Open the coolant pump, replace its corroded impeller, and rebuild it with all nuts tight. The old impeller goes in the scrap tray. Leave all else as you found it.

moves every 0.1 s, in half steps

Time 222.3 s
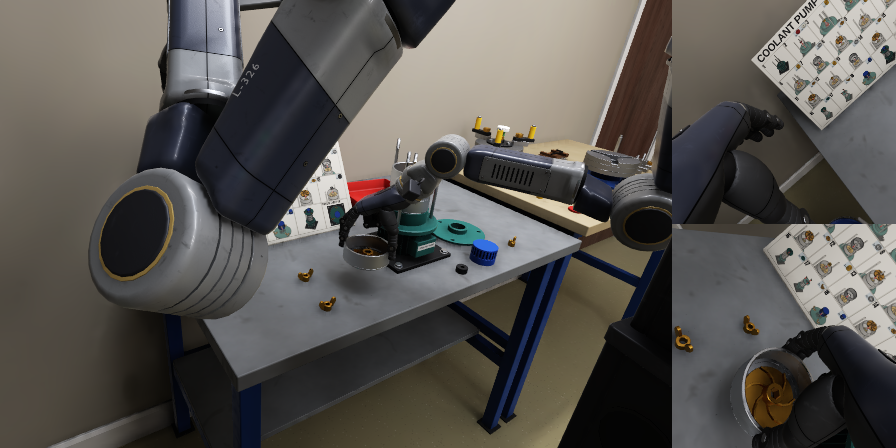C525 R521599440499600500410500544086t515498625i524599625m506599625r490541557l479540552e617553398 L456537401500600500541500409096t515512623i521394624m504394625r487393622l472396602e474536319

R502392499500498500500e502490553
R503394501r500502499l500501500e499484568
R504392503e495480573
R508392507e489476575
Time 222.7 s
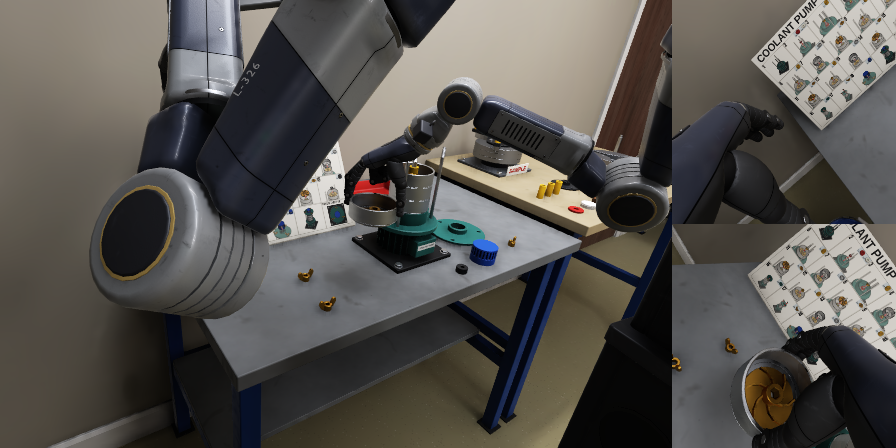C525 R522573440499600500410499543086t515498625i524599625m506599625r490543556l478542551e616550411 L456537401500600500541500409096t515512623i521394624m504394625r487393622l472396602e474536319

R511394512e486472577
R515398521e488468578
R522404534e490462573
R534422552500498500500e502466557
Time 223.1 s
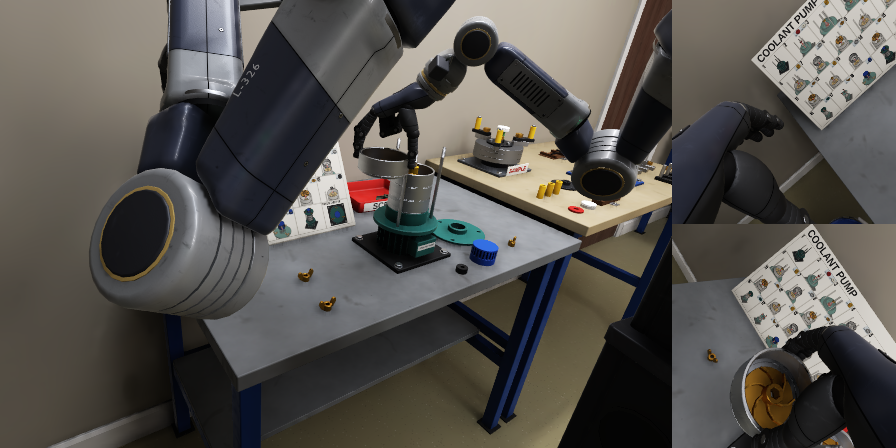C525 R525551445499600500410499543086t516498625i524599625m506599626r490543556l478542551e613543427 L456537401500600500541500409096t515512623i521394624m504394625r487393622l472396602e474536319

R544444567e517472541
R552470579e526482525
R556488586498500501500e531488513
R555496589e531488511
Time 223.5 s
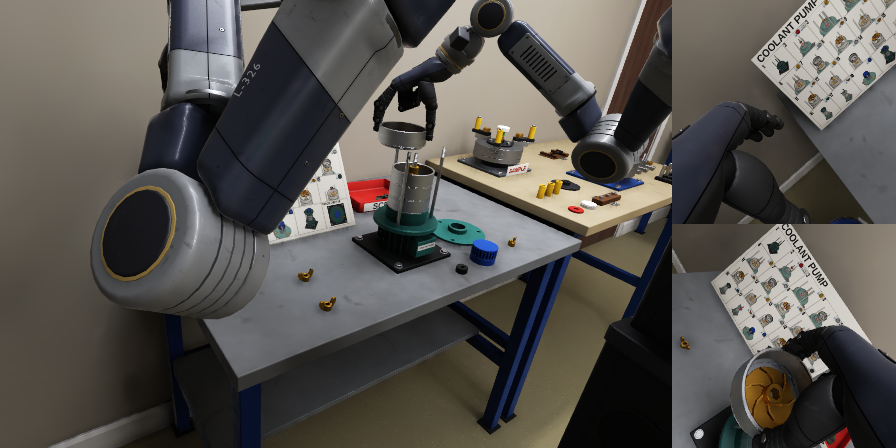C525 R535544462499600499409499542086t515498625i524599625m506599625r490543556l478542551e618539432 L456537401500600500541500409096t515512623i521394624m504394625r487393622l472396602e474536319

R554500587e529486512
R547518575
R537536559
R522540529
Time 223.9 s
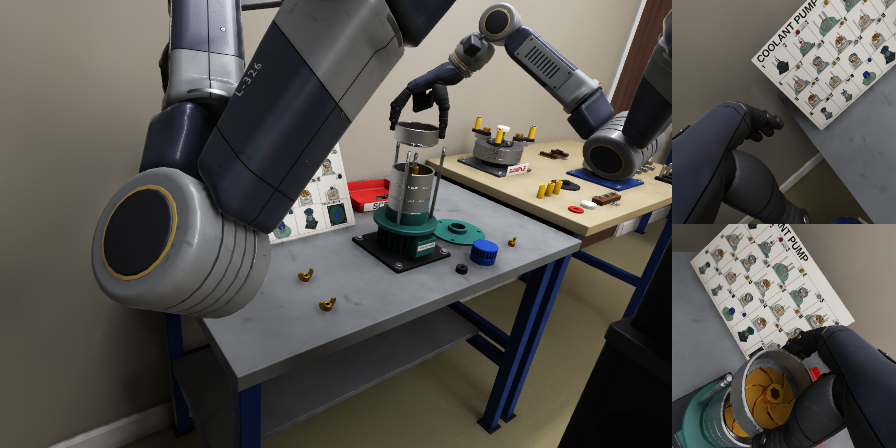C525 R544547478499600499409499542086t516498625i524599625m506599625r490543556l478542551e623537433 L456537401500600500541500409096t515512623i521394624m504394625r487393622l472396602e474536319

R508530507
R501514497
hold
hold
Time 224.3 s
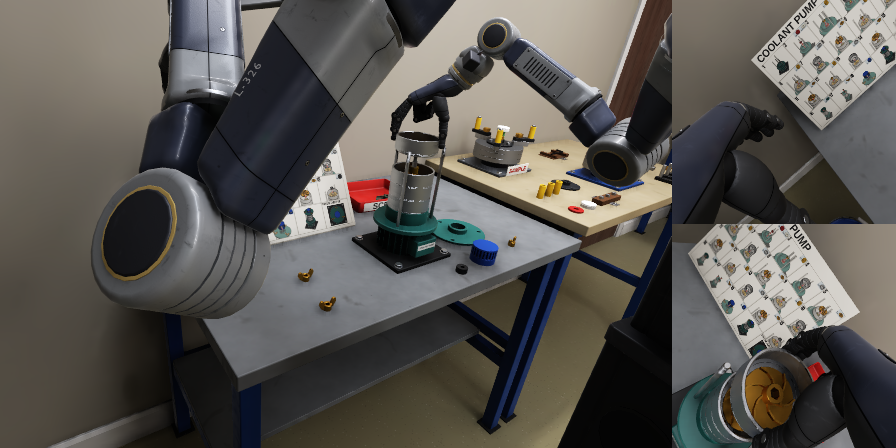C525 R546553480499600499409499542086t515498625i524599625m506599625r490543556l478542551e624539430 L456537401500600500541500409096t515512623i521394624m504394625r487393622l472396602e474536319

R502498499
hold
R501500497504502498500
R499502498504504498500
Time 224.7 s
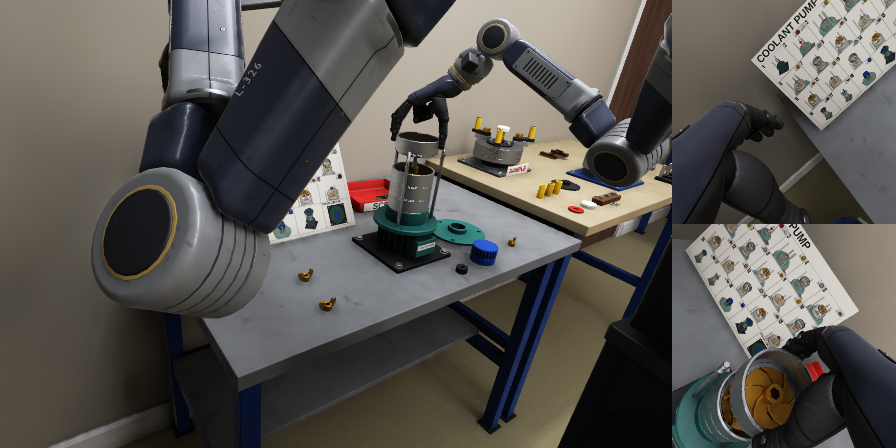C525 R546553481500600501410500543086t516498625i524599625m506599626r490543556l478542551e624539430 L456537401500600500541500409096t515512623i521394624m504394625r487393622l472396602e474536319

R499508498502502499500
R501516497
R503520496
R504520498
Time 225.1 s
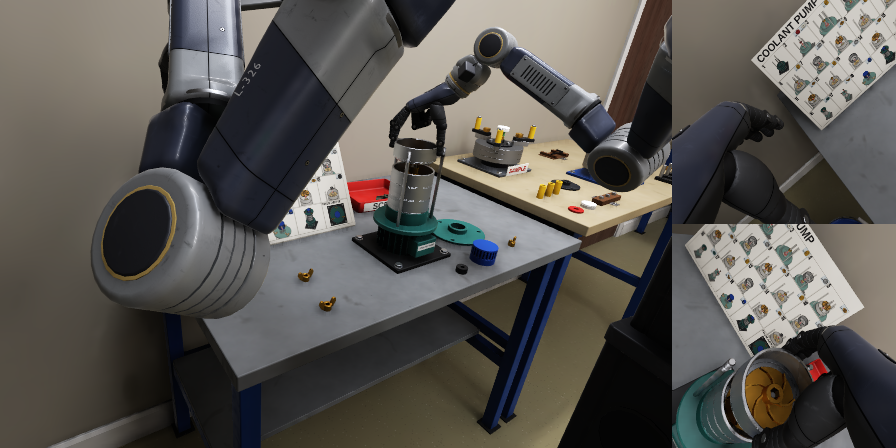C525 R545557480500600501410500544086t515498625i524599625m506599625r490543556l478542551e624541428 L456537401500600500541500409096t515512623i521394624m504394625r487393622l472396602e474536319

R504522498
R504526495
R503522496
R501514497
